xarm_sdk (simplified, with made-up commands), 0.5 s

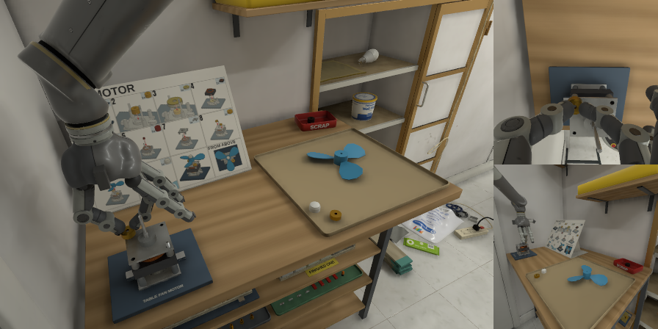R 575 520 117, 0 1 -100, -4 -100 -1, 5, tips 0 -14 172, 30 102 173, 0 14 175, -30 109 170. Base. Camera 116 464 488, 78 -32 -55, -41 -91 -5
arm.set_servo_cartesian([574.6, 519.8, 116.7, -179.6, -0.2, -2.1])
arm.set_gripper_position(30)
arm.move_thumb(0.0, -14.3, 172.1)
arm.move_index(30.3, 101.8, 172.7)
arm.move_middle(0.0, 14.3, 175.4)
arm.move_ring(-30.3, 108.9, 169.7)
base.move(0.0, 0.0, 0.0)

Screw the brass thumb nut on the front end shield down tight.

arm.set_servo_cartesian([572.7, 520.4, 110.6, -180.2, -0.1, -1.0])
arm.set_gripper_position(140)
arm.move_thumb(0.0, -26.6, 175.7)
arm.move_index(30.3, 120.8, 160.1)
arm.move_middle(0.0, 24.4, 177.9)
arm.move_ring(-30.3, 119.5, 160.9)
base.move(-0.1, 0.0, 0.0)
